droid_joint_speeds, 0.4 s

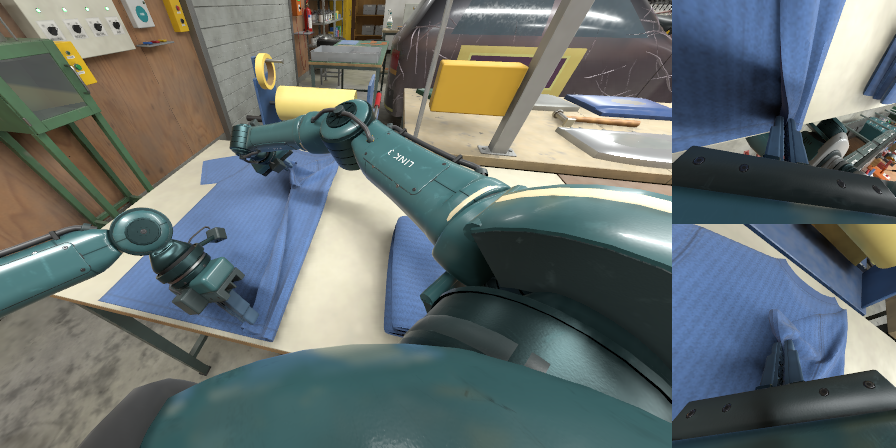R joints 92 14 -121 41 -113 72 -134, 704 -324 865, 36 -62 -70, -27 -79 56, 4. L joints 84 20 -95 99 117 -74 20, 319 -29 851, -48 -28 -83, -65 -52 56, 4. Torso joints 316. Base. Head -38 45. Camera 93 -50 1246, 56 -43 -71, -61 -79 0

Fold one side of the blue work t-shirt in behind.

[-0.06, -0.04, -0.01, -0.07, -0.01, -0.03, -0.02, 0.95, -0.04, 0.01, 0.01, -0.03, 0.02, 0.00, -0.05, 1.00, 0.000, 0.000, 0.000, 0.000, 0.00, 0.00]
